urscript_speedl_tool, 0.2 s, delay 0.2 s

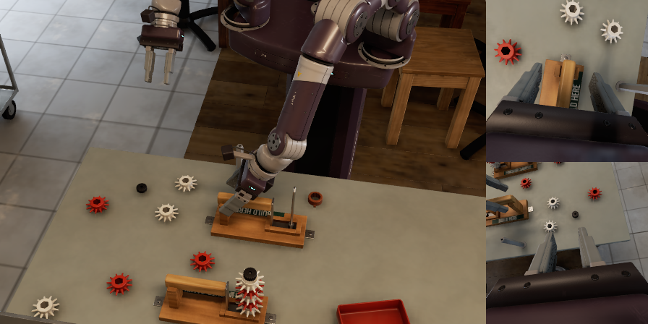R -201 898 1184, -11 72 -68, -99 0 17, 36. L -23 1042 932, -53 84 10, 17 -1 99, 76. Base. Camera 2001, 0 71 71, 100 -1 0

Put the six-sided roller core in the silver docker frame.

speedl(in_tool([0.000, 0.000, 0.000, 0.00, 0.00, 0.00]), a=5) # right
rq_move(156) # right
speedl(in_tool([-0.001, 0.000, -0.018, 0.00, 0.00, 0.00]), a=5) # left
rq_move(48) # left
set_base([0.000, 0.000, 0.00])
